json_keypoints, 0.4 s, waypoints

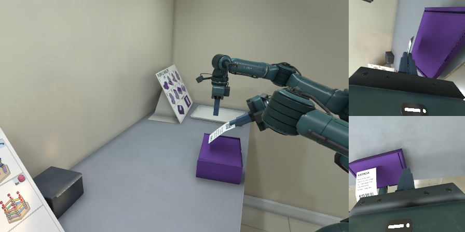R 531 -264 165, -1 0 -100, 8 -100 0, 0. L 452 -127 179, 84 8 -53, -53 -5 -85, 0. Base. Camera 440 671 480, 26 -90 -35, -95 -30 5
{"right": {"points": [532.3, -264.2, 285.5, 530.5, -253.9, 165.5, 532.1, -273.8, 165.4]}, "left": {"points": [350.9, -136.3, 242.6, 446.6, -127.3, 170.0, 457.2, -126.4, 187.0]}, "base": [0.0, 0.0, 0.000]}

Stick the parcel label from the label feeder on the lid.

{"right": {"points": [532.4, -263.8, 285.2, 530.5, -253.5, 165.3, 532.1, -273.4, 165.2]}, "left": {"points": [349.0, -148.3, 240.5, 445.3, -139.5, 168.8, 455.8, -138.6, 185.8]}}
